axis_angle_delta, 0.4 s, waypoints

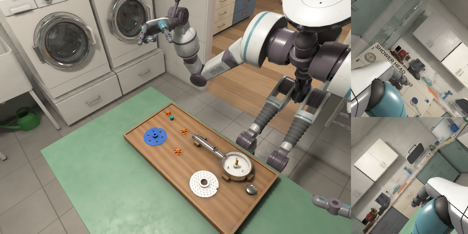R 491 -484 291, 65 74 -16, 75 -66 0, 77, tips 22 -10 153, 22 119 156, 8 54 93. L 759 310 276, 49 -85 -19, -87 -49 -7, 119, tips 21 13 152, 30 -130 154, 6 -130 154. Camera 1011 208 701, -46 -52 -71, -72 70 -5

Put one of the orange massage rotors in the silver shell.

right position: 0.0 0.1 0.0; gripper: 5.4; thumb: 0.0 1.7 0.1; index: 0.0 -1.5 -0.1; middle: 0.0 0.0 0.0
left position: 0.0 0.0 0.0
